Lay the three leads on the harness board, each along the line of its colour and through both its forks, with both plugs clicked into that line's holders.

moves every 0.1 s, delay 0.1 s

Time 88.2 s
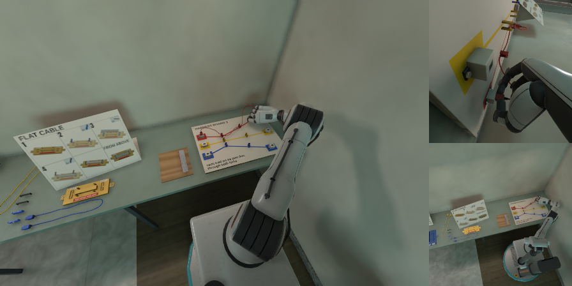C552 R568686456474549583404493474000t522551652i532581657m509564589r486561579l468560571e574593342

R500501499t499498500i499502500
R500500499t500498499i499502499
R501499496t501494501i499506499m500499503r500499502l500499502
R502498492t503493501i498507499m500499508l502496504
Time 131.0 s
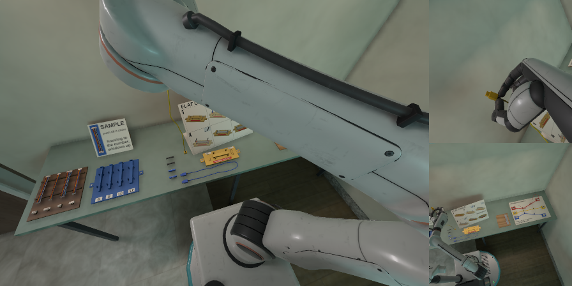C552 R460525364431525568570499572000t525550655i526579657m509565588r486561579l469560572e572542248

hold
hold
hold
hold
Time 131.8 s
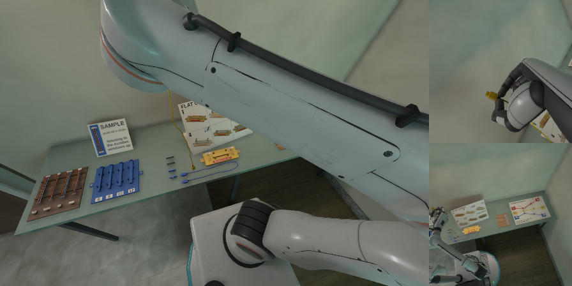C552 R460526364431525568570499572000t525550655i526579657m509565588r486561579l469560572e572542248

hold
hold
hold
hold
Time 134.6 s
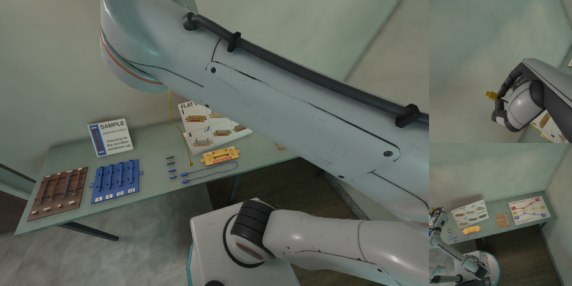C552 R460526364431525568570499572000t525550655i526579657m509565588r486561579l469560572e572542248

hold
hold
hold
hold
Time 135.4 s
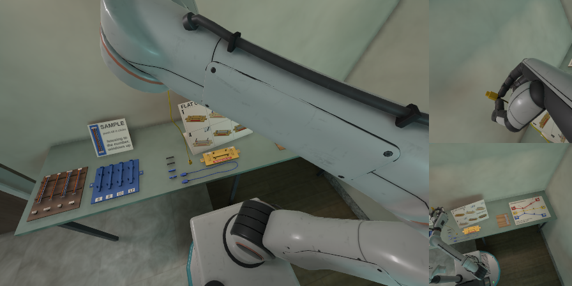C552 R460526364431525568570499572000t525550655i526579657m509565588r486561579l469560572e572542248

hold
B500498500
B500493500
B500485500
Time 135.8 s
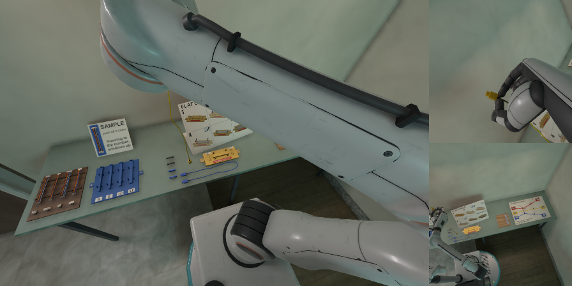C552 R461526364431525568570499572000t525550655i526579657m509565588r486561579l469560572e572542248

B500477500
Rt500506497i501495497m500499501 B500469500
R502501501 B500461500
B501454501
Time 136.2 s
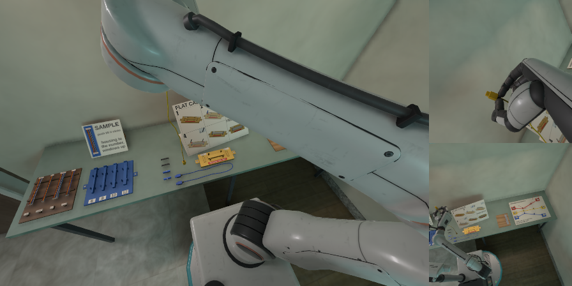C552 R468528367431525568570499572000t524550655i526579657m509564589r486561579l469560572e582544252

R502501501500499500500 B501448501
B500444500
B500439500
B501435501
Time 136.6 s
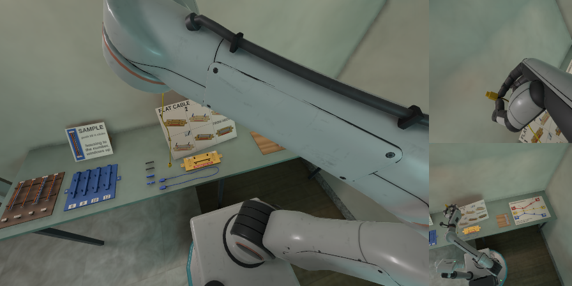C551 R462529367430525567569499572000t524551655i526579657m509564589r486561579l469560572e574546251

Ri502493496 B501429501
Ri501494497 B501430500
B500431500
Rt501505498 B501432500
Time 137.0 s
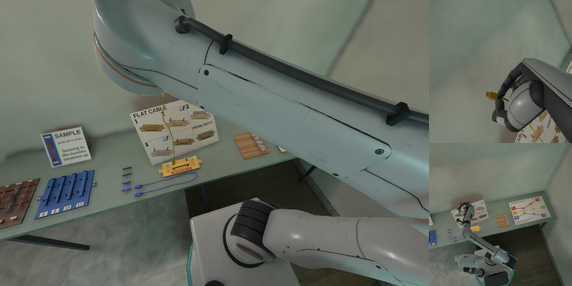C552 R465527368430525567569499572000t524551655i526579657m509564589r486561579l469560572e577542254

B501434501
B501437501
B500440500
B500443500
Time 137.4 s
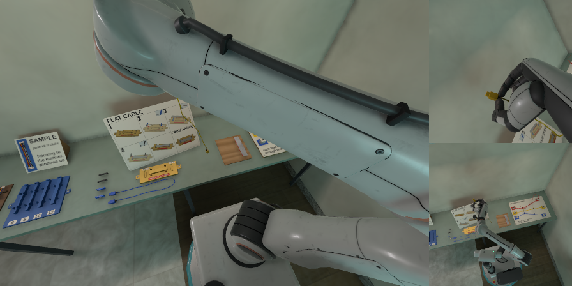C551 R463526364430525567569499572000t524551655i526579657m509564589r486561579l469560572e574542249

B500448500
B500454500
B500461500
B500468501
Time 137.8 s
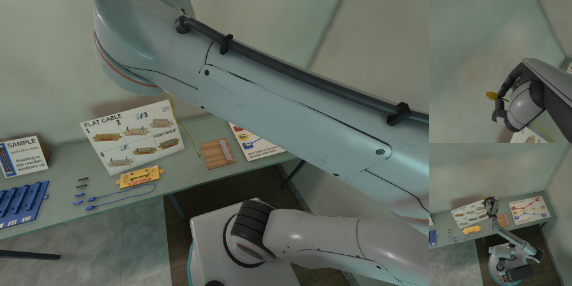C552 R465529361430525567569499572000t524551655i526579657m509564589r486561579l469560572e578545246

B501476501
B501484500
hold
hold
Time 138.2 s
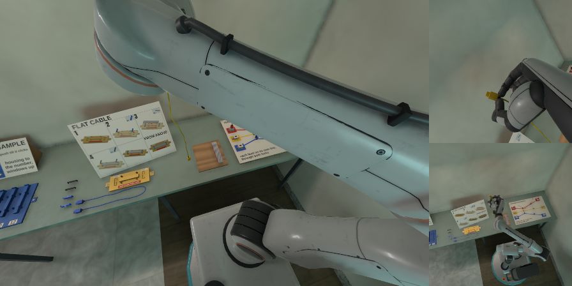C552 R459528364431525568570499572000t524551655i526579657m509564589r486561579l469560572e568544248

hold
hold
hold
hold
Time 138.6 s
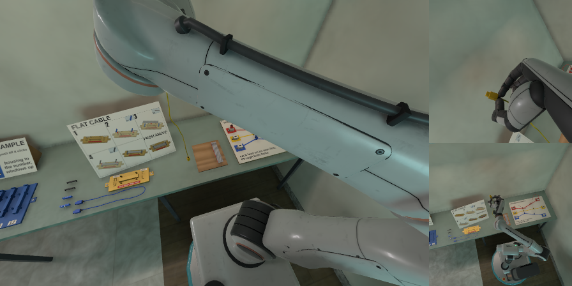C552 R458528364431525568570499572000t524551655i526579657m509564589r486561579l469560572e568544248

hold
hold
hold
hold
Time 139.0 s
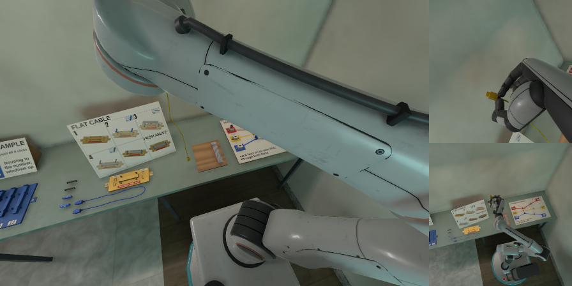C552 R458528364431525568570499572000t524551655i526579657m509564589r486561579l469560572e568544248

R501501504500501500500
R502501508500502500500
R503501511500503499500
R505501514500504499500
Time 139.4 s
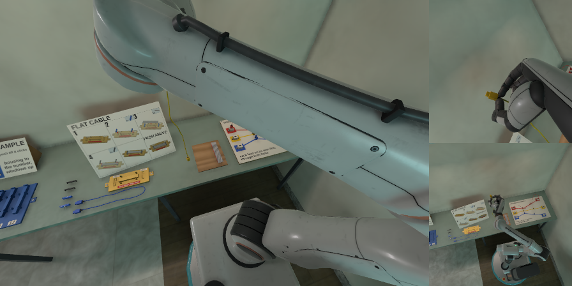C552 R459528366432525569571499571000t524551655i526579657m509564589r486561579l469560572e567543248

R509501516500505500500
R514501517500505501500
R518501518500506500500
R521501519500507500500
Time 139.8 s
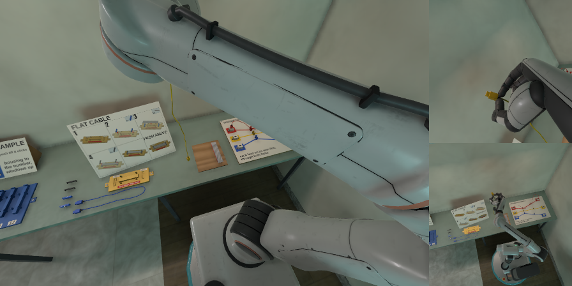C552 R464528374437525574576499565000t524551655i526579657m509564589r486561579l469560572e561541245

R525501519501508501500t501507497i502493496
R530501520501509500500t501508496i502492495
R534501520500510500500t501509496i502491495
R538501520500511501500t501510495i501489494
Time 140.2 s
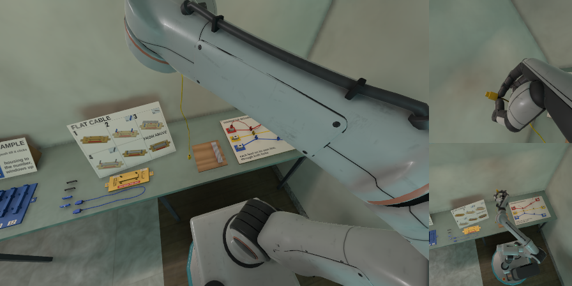C552 R474528381445525579582498558000t524551655i526579657m509564589r486561579l469560572e557541242

R543501520501512500500t502511495i502488494
R547501519501513500500
R551502517501514500500
R554502514501514500500
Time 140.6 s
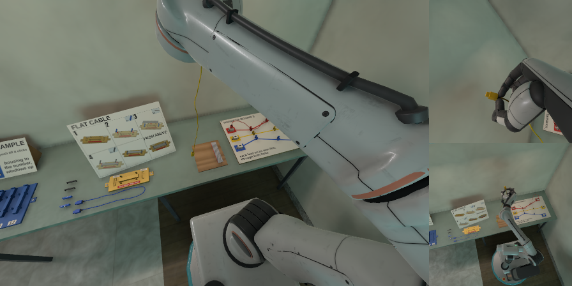C552 R496528391460524588591499542000t524551655i526579658m509564589r486561579l469560572e549540237

R556502510500514500500
R557502506500515501500
R558502504501515500500
R558503503501515500500
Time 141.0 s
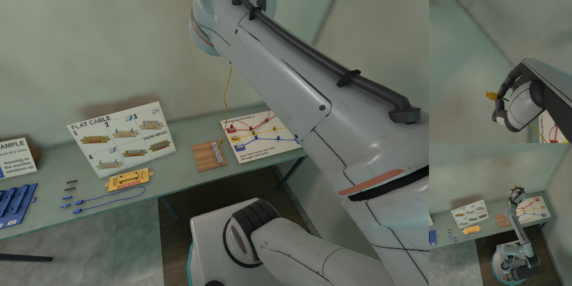C552 R518529395475523594597499525000t524551655i526579658m509564589r486561579l469560572e544540233

R559505502500515500500
R559506501499515500500
R555506501499515500500
R551505500499514500500
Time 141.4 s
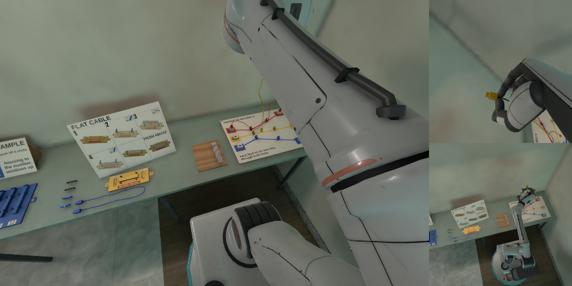C552 R545530396494523597600499506000t524551655i526579658m509564589r486561579l469560572e535540231

R548505500499513500500
R543505500499511500500
R539505500500510500500
R534505500500509500500
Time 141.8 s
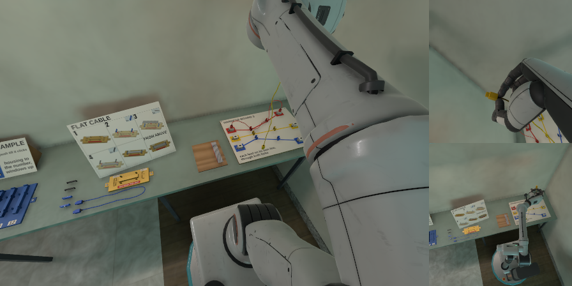C552 R567532396511525596599499489000t524551655i526579658m509564589r486561579l469560572e527538235

R530505500499508500500
R525505499499507500500
R521505499500505500500
R517504499500504500500
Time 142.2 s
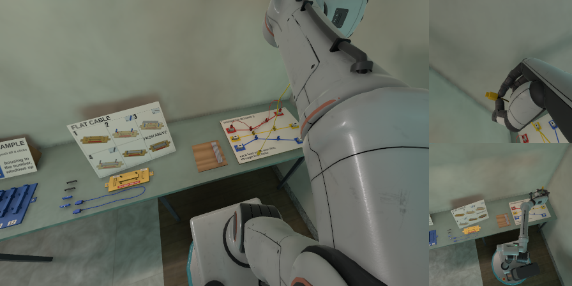C552 R581533396521526594598499479000t524551655i526579658m509564589r486561579l469560572e524536239

R513504500500503500500t502508497i501491495
R509503500t502507497i501493495m500501499
R505502499t502505498i501494496
R501501499500501500500
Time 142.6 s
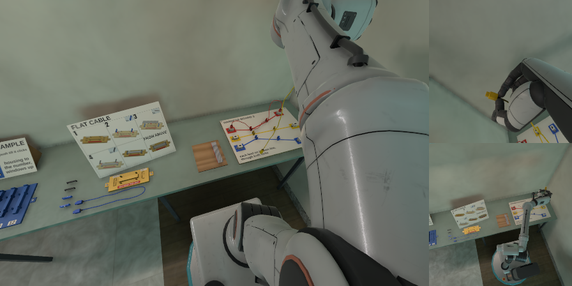C552 R587535395524525594597499475000t525551655i526579657m509564589r486561579l469560572e522535241

R500501500t501505498
hold
hold
hold
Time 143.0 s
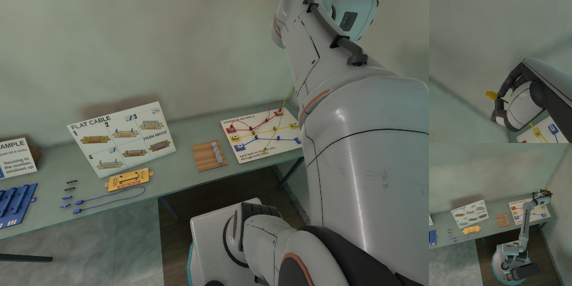C552 R587535395525525593597499474000t525550655i526579657m509565588r486561579l469560572e522535242

R499501499
R498500499
hold
hold
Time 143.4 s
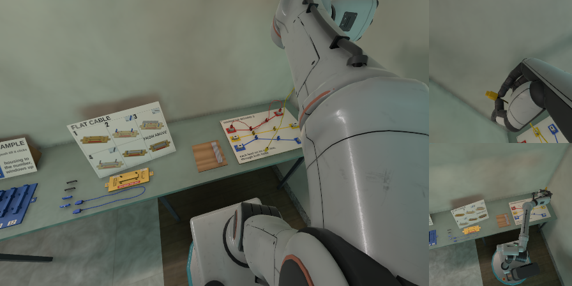C552 R587534395525525593597499474000t525550655i526579657m509565588r486561579l469560572e522535241

hold
hold
hold
hold
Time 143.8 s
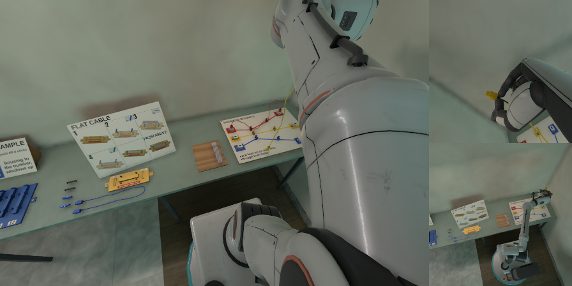C552 R587534395525525593597499474000t525550655i526579657m509565588r486561579l469560572e522535241

hold
hold
hold
hold
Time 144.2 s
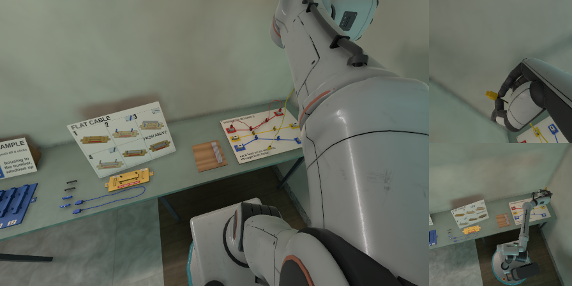C552 R587534395525525593597499474000t525550655i526579657m509565588r486561579l469560572e522535241

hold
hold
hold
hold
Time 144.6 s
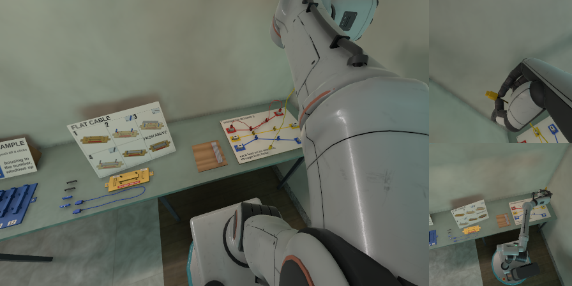C552 R587534395525525593597499474000t525550655i526579657m509565588r486561579l469560572e522535241

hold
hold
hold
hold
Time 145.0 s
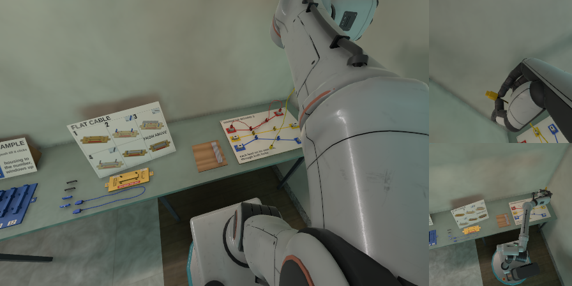C552 R587534395525525593597499474000t525550655i526579657m509565588r486561579l469560572e522535241

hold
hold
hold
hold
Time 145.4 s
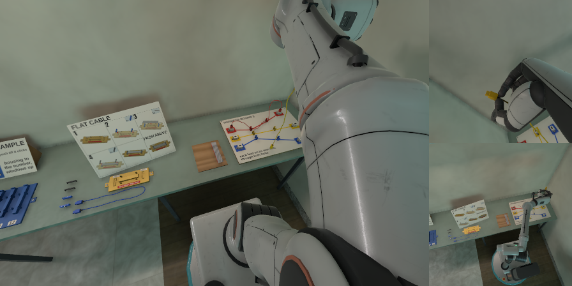C552 R587534395525525593597499474000t525550655i526579657m509565588r486561579l469560572e522535241

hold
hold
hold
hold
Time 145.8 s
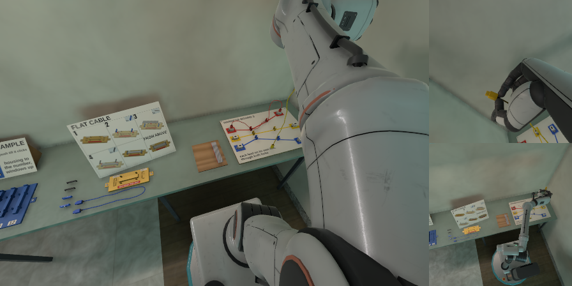C552 R587534395525525593597499474000t525550655i526579657m509565588r486561579l469560572e522535241

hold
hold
Rt499505498m500499501
hold
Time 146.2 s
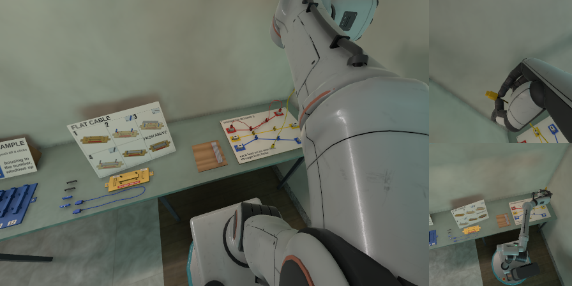C552 R587534395525525593597499474000t525550655i526579657m509565588r486561579l469560572e522535241

hold
hold
hold
hold
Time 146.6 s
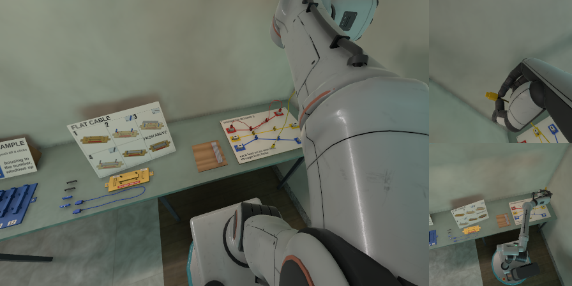C552 R587534395525525593597499474000t524550655i526579657m509564589r486561579l469560572e522535241

hold
hold
hold
hold
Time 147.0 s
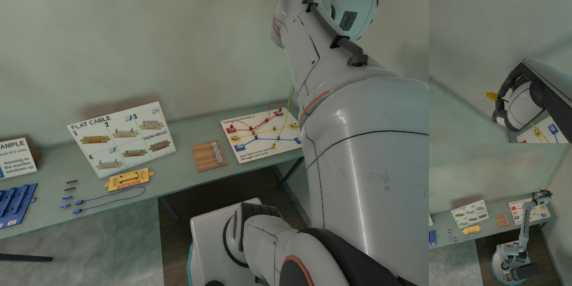C552 R587534395525525593597499474000t524550655i526579657m509564589r486561579l469560572e522535241

hold
hold
hold
hold
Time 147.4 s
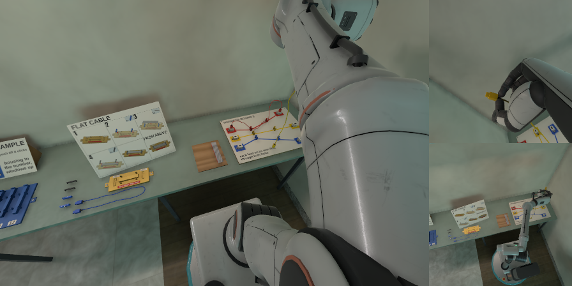C552 R587534395525525593597499474000t524550655i526579657m509564589r486561579l469560572e522535241

hold
hold
Rt502505497i501495497
hold
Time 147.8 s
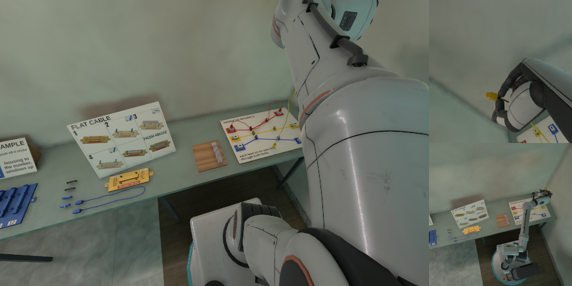C552 R587534395525525593597499474000t524550655i526579657m509564589r486561579l469560572e522535241

R500502500
R504506500499501500500
R509511500498502500500
R513516502497503500500
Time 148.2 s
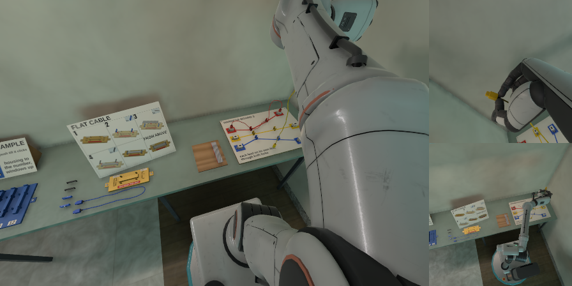C552 R588535395525526593597499474000t525550654i526579657m509564589r486561579l469560572e522535242

R516519503496504501500
R519522503496504501500
R521524503495504500500
R524529505491502497500t500506498i501494497
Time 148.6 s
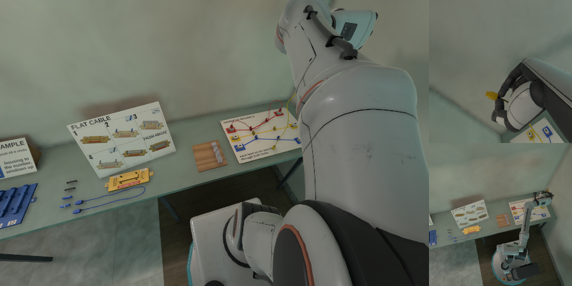C552 R595543396530531590595499469000t525550654i526579657m509564589r486561579l469560572e522534246

R528534508487499494500t500507497i501493496
R531539510483495492500t501508497i502492496
R532543513481492490500t501509496i502491495
R530545516480490489500t502510495i502490494
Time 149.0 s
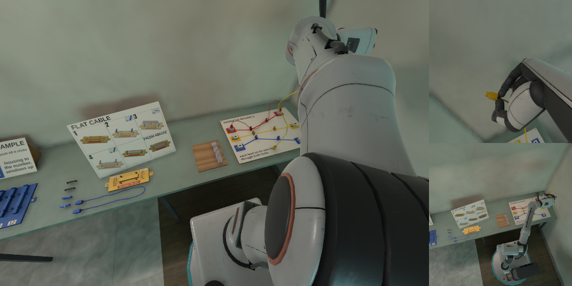C552 R607558399530545584595486473000t524550655i526579657m509564589r486561579l469560572e522532255

R526547519480488489500t502512495i502489493
R519549522480486490500
R512549525481484491500
R503549526482482491500
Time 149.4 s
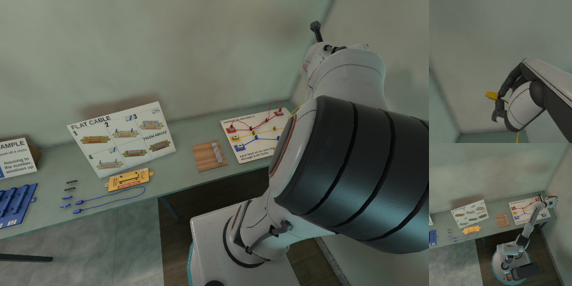C552 R618583408523568570594466503000t524551655i526579657m509564589r486561579l469560572e528531271

R494551525482480492500
R484550522483478492500
R478548517485477493500
R475542511487478494500
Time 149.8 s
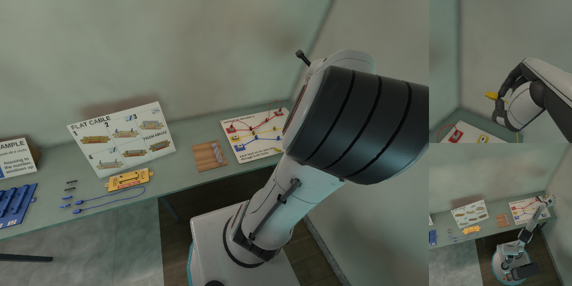C552 R615603416513581557584461537000t524551655i526579657m509564589r486561579l469560572e533531280

R475536506489480495500
R473535503489480496500
R469540499489477495500
R466544495488474495500
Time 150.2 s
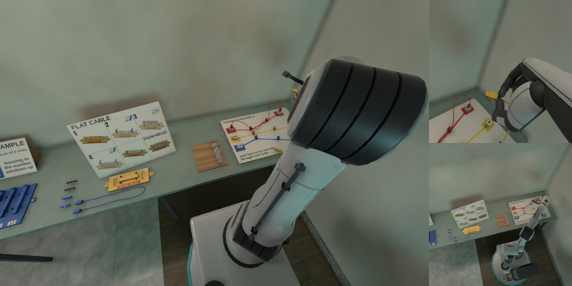C552 R604620419504590543565465567000t524551655i526579657m509564589r486561579l469560572e536532285

R465544490489473495500
R465545485489473496500
R466543483490474498500
R467545480490473499500
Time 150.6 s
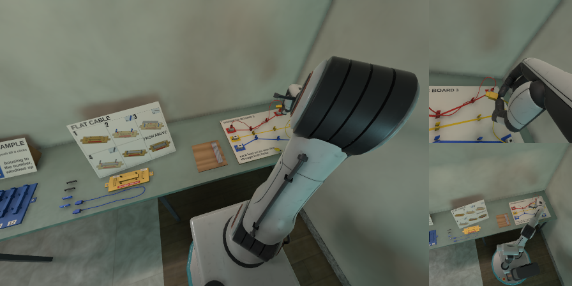C552 R589639414499596526531475592000t524551655i526579657m509564589r486561579l469560572e539534290

R469545479490473499500
R470545477491473500500
R471545475492472502500
R472545474493472503500
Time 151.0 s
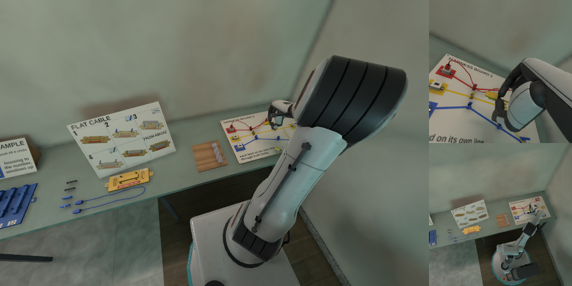C552 R575659404493599510491489599000t524551655i526579657m509564589r486561579l469560572e544536297

R473544474493472504500
R474542473494473505500
R477537473495476506500
R481532476496481506500
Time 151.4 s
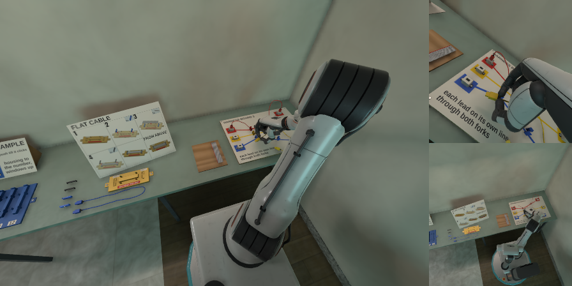C552 R563677392487599496452497588000t524551655i526579657m509564589r486561579l469560572e552543307

R487527483496489505500
R492522489495496504500
R496518494t502510495i502489494
R499514498498500501500t501507497i501493496m500501499
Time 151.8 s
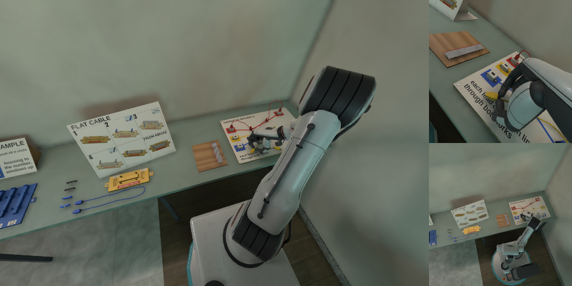C552 R556690383481597487437498577000t524551655i526579657m509564589r486561579l469560572e558550316

R500507500t501505498i501494497
hold
hold
Rm500500501
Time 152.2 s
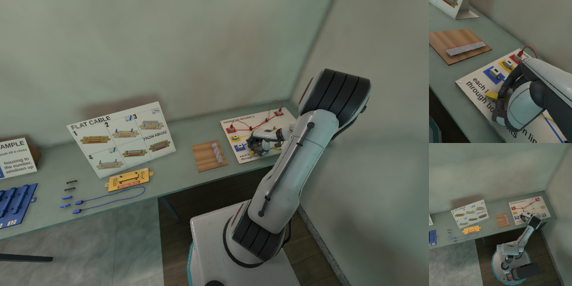C552 R556692383481597485437499577000t524550655i526579657m509565588r486561579l469560572e559551317

Rt501503498i501497498
Rt500501500i500499500m500499500
Rt500499500i500501500m500500499
Rt500498500i500502500
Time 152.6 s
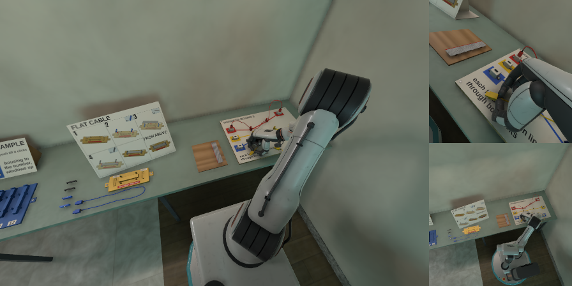C552 R556692383481597486437499577000t524550655i526579657m509564589r486561579l469560572e558551317

Rt500497500i500503500
Rt500494500i499508500m500498506r500500504l501498505
Rt499490500i498512499m500499508r500498505l500498504
Rt500493500m500499508r500497510l501497508
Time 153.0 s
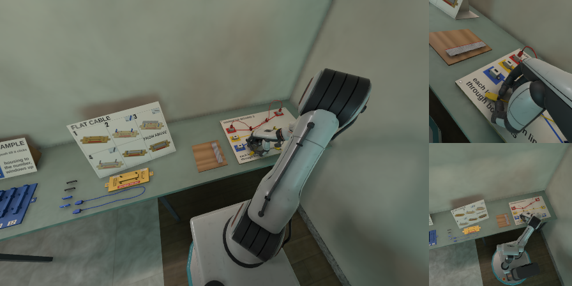C552 R556692383481597486437499577007t524546655i525585657m509563591r486560582l469559574e558551317

Rm500500509l500499505
Rm500500508r500500505l500501504
Rm500499507r500500503l501500502
Rt500501500m500500503r500500503l501500502
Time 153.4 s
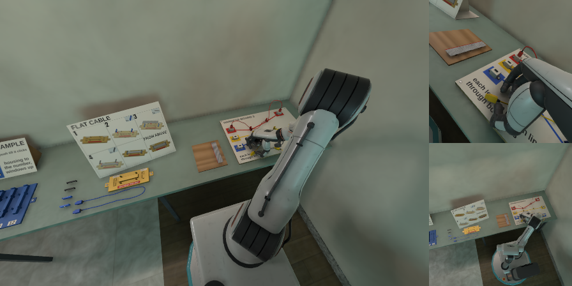C552 R556692383481597486437499577016t524540655i524593656m509562603r486558590l469558581e558551317

Rm500499502
Rm500500501r500499502l500499502
R499500499
R499497499
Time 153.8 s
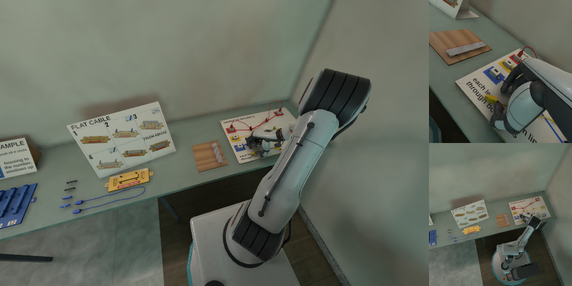C552 R556692383481597486437499577015t524541655i524593656m509562605r486557593l469556583e558551317

R500493500l501499501
R500488500
R504482500498501504500l501500501
R513478498492502512500
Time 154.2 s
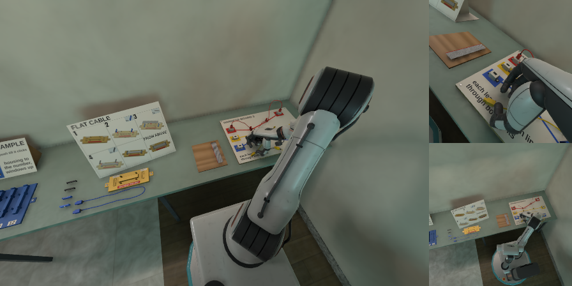C552 R556688383480597485437499577015t524541655i524593656m509562605r486557594l470555584e557549315

R521480496487502517500
R523488495485499516500
R518495496487497512500
R509500497492498506500
